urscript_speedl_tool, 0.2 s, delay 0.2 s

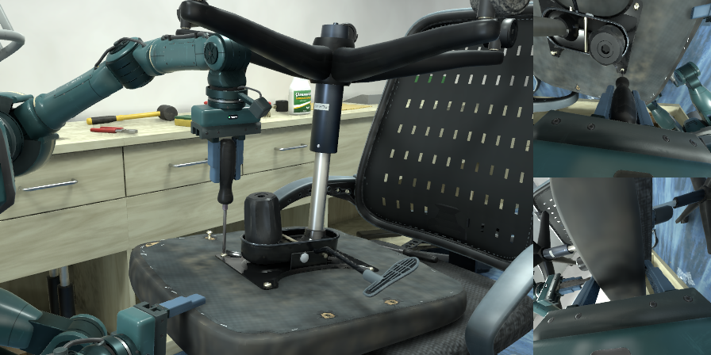R -109 380 686, 61 9 79, -8 100 -5, 73. L -74 193 885, -5 99 11, -86 1 -50, 30. Camera 988, 0 22 98, 100 1 0

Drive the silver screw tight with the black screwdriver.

speedl(in_tool([0.000, 0.000, 0.000, 0.00, 0.00, 0.00]), a=5) # right
rq_move(110) # right
speedl(in_tool([0.002, 0.000, 0.013, 0.00, 0.00, 1.41]), a=5) # left
rq_move(255) # left
